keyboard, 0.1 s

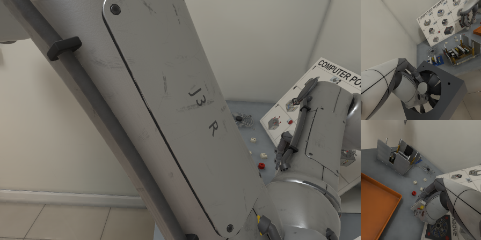R 293 382 436, 0 100 0, -6 0 100, 13, tips 16 36 134, 26 65 135, 7 65 135, -11 47 60. L -133 230 798, -1 100 0, -96 -1 -28, 22, tips 14 -24 134, 19 -76 135, 7 -49 67, -11 -47 60. Base. Camera 438, 3 50 86, 100 -7 0

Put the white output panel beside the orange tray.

R> f5 x13 thumb 0 0 -1 L> x15
